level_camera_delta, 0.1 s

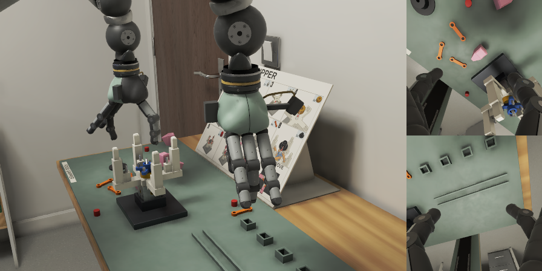R 53 297 657, 1 100 0, 18 0 -98, 94, tips 0 -59 145, 23 99 133, 0 53 146, -23 102 129. L -181 333 1003, 0 100 1, 93 0 -38, 94, tips 0 58 145, 23 -103 129, 0 -53 147, -23 -103 129. Base. Camera 479, -1 32 95, 100 4 0

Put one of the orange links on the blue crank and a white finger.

R501500500500500500484t500507500i500504496m500488498r500500500 L487554532501485501485t500494499i500500500m500511497r500501500
